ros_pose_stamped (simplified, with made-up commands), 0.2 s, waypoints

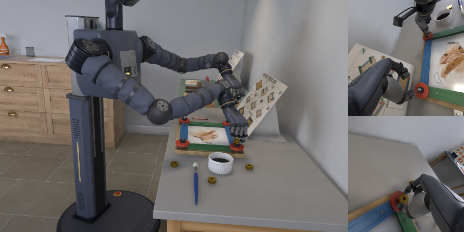R 602 32 67, 0 0 -100, 81 -59 0, 12, tips 18 28 124, 17 64 125, 7 45 63, -10 43 56, -22 42 51. L 510 300 152, 0 0 -100, -82 58 0, 34, tips 15 -22 124, 24 -71 125, 7 -71 125, -10 -40 66, -22 -39 60. Base. Camera 741 -1053 501, -34 89 -31, 93 37 4
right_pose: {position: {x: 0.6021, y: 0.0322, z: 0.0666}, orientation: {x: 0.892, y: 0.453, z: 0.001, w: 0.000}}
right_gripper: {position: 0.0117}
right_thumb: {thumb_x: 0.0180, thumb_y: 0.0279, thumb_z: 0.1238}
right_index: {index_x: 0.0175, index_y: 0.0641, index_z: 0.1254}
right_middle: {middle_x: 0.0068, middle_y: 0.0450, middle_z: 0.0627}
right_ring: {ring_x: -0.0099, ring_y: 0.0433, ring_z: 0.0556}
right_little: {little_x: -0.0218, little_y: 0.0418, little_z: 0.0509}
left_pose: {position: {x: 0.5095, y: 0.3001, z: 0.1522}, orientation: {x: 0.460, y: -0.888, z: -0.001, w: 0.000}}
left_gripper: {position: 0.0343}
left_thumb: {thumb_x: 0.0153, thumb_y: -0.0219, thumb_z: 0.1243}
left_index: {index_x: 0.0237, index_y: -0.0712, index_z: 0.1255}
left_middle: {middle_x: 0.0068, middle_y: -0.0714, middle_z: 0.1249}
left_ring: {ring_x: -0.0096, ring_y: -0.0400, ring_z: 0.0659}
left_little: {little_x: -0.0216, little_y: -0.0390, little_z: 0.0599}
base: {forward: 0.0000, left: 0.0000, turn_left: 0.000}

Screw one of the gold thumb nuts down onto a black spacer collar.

right_pose: {position: {x: 0.6049, y: 0.0343, z: 0.0654}, orientation: {x: 0.894, y: 0.448, z: 0.001, w: 0.000}}
right_gripper: {position: 0.0000}
right_thumb: {thumb_x: 0.0174, thumb_y: 0.0273, thumb_z: 0.1239}
right_index: {index_x: 0.0169, index_y: 0.0647, index_z: 0.1254}
right_middle: {middle_x: 0.0067, middle_y: 0.0445, middle_z: 0.0629}
right_ring: {ring_x: -0.0100, ring_y: 0.0436, ring_z: 0.0554}
right_little: {little_x: -0.0214, little_y: 0.0418, little_z: 0.0509}
left_pose: {position: {x: 0.5102, y: 0.3007, z: 0.1515}, orientation: {x: 0.460, y: -0.888, z: -0.001, w: 0.001}}
left_gripper: {position: 0.0345}
left_thumb: {thumb_x: 0.0151, thumb_y: -0.0219, thumb_z: 0.1243}
left_index: {index_x: 0.0238, index_y: -0.0713, index_z: 0.1247}
left_middle: {middle_x: 0.0068, middle_y: -0.0712, middle_z: 0.1249}
left_ring: {ring_x: -0.0096, ring_y: -0.0400, ring_z: 0.0655}
left_little: {little_x: -0.0215, little_y: -0.0390, little_z: 0.0599}
base: {forward: -0.0001, left: 0.0000, turn_left: 0.001}
